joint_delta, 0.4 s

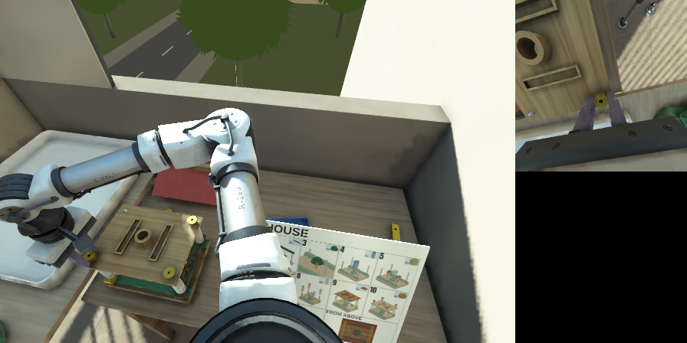R joints -9 95 -95 110 -87 83 -145, 453 423 176, 0 1 -100, -99 12 0, 23. Torso joints 667. Base. Camera 250 7 718, 68 6 -73, 9 -100 0

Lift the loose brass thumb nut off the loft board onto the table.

R510517520500522513543494 B500500500
